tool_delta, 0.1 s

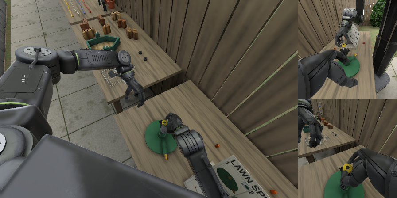R 68 573 250, -51 83 22, 41 1 91, 11, tips 15 22 90, 15 55 91, 5 38 53, -8 35 47, -18 35 43. L -75 545 343, -21 86 -47, -92 0 40, 53, tips 13 -6 105, 20 -72 105, 5 -72 105, -8 -34 55, -18 -33 50. Base. Camera 769, 0 83 55, 100 0 0

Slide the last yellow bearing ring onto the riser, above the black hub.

R494505505498498501496t500501499i500496498m500500500r500501500l500500500 L500499500500500500501t501500500i500499500r500500500l501500500 B500500500
